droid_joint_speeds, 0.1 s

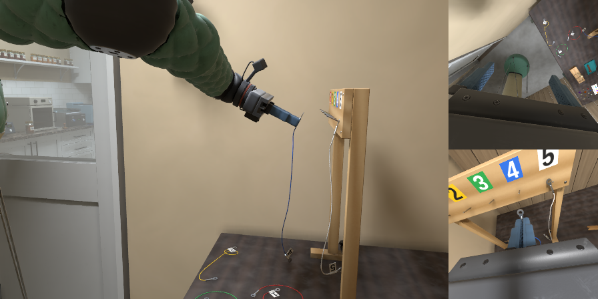R joints 78 62 -90 118 17 -91 -77, 810 -436 455, 70 -56 -45, -65 -75 -8, 3. L joints 151 16 -137 112 144 -59 55, 641 11 686, 0 0 -100, 0 -100 0, 110. Torso joints 931. Camera 275 -1116 522, 45 88 -16, 89 -45 0

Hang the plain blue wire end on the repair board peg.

[0.05, 0.02, 0.02, -0.11, 0.04, 0.11, -0.18, 1.00, 0.00, 0.00, 0.00, 0.00, 0.00, 0.00, 0.00, 0.00, 0.000]
